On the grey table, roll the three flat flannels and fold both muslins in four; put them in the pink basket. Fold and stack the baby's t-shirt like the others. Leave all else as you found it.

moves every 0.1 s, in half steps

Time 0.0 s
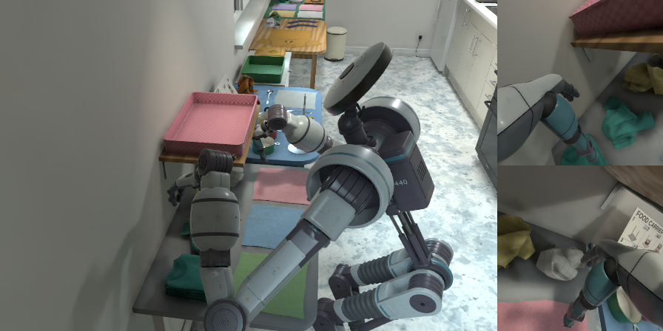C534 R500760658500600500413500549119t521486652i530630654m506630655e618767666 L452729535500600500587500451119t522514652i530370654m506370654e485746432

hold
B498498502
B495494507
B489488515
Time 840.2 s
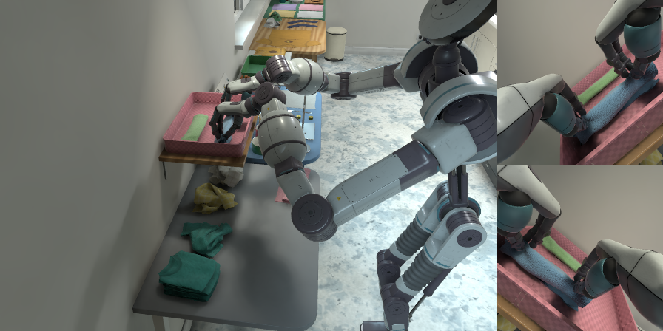C534 R481688629466594506406466498000t522545654i530567655m505565656e605691697 L475690591466594505589534468004t522459654i529434655m506436656e546696478

R492498503503500518500 L490496501503500520500e507506483
R490498503504500524500 L490498501504500524500
R490496503504500526500 L490496501504500524500
R490498503506500526500e528520504 L492498501504502526500
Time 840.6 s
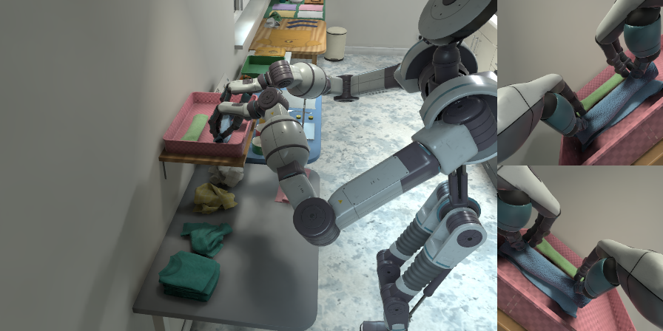C534 R479687630453588508412453497000t522545654i530567655m505564656e609695697 L472688592453588507583547469003t522459654i529434655m506436656e547697476

R492502503506500528500e530522502 L492504501504500528500
R494504500504500528500 L494506500504500528500
R496506500504500526500 L496506500504500526500
R504506502503500518500 L502508500503500518500
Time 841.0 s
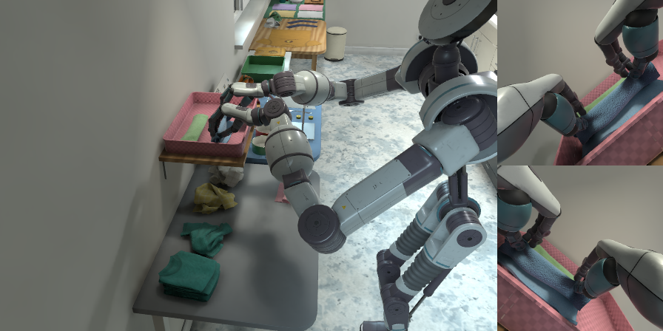C534 R477687630438578510422438495000t522546654i530567655m505564655e614700697 L470689592438578509573562470003t522459654i529434655m506436656e551702473

R510508499503500510500 L510508497503500510500
R514506499 L514508497
R514508499500500502500 L516508497500500502500
R516508499 L516506497
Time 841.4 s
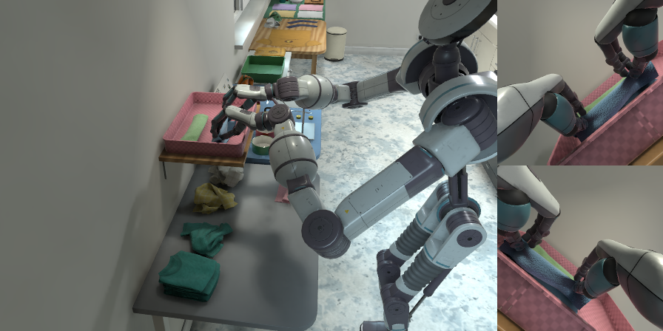C534 R479688630434575511425435494000t522546654i530567656m505564655e618702697 L473690591434575510570565471003t522459654i529434655m506436656e553704471

R516510497500500498500 L516506497500500498500
R516506497500500496500 L516508497500500496500
R514504497500500494500 L514506497498500494500e498496496
R510504499 Le496494496
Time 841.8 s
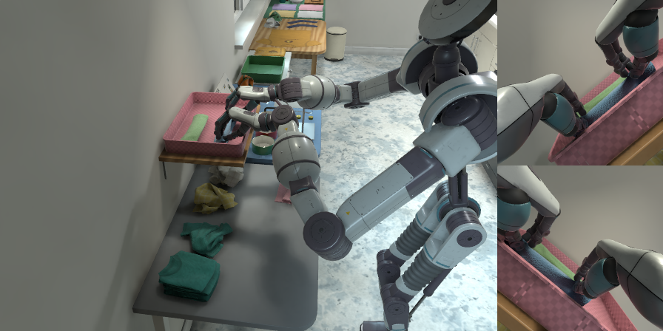C534 R482690629436576511423436494000t522546654i530567656m505564655e620702698 L476692591436576510571564471003t522459654i529434655m506436656e554705470

L502500500
hold
hold
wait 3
R498498500
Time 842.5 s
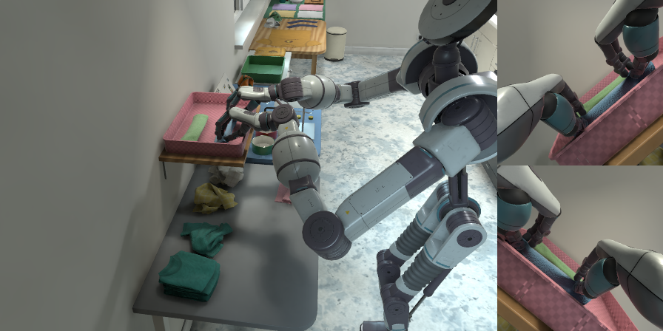C534 R483690629437577511423437494000t522546654i530567656m505564655e620702698 L476692591437577509572563470003t522459654i529434655m506436656e554705470

hold
hold
hold
R504502500497500490500 L506500500499500490500
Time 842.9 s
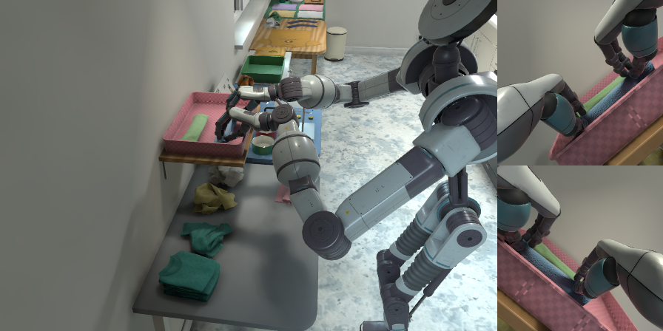C534 R483690629437577511422437495000t522546654i530567656m505564655e620702698 L476692591437577509572563470003t522459654i529434655m506436656e554705470

R508502497497500480500 L508500497497500480500
R510500497496500474500 L510500497496500474500
R510502499496500472500 L508502499496500472500
R510502499494500472500 L510504499496500472500e481480515
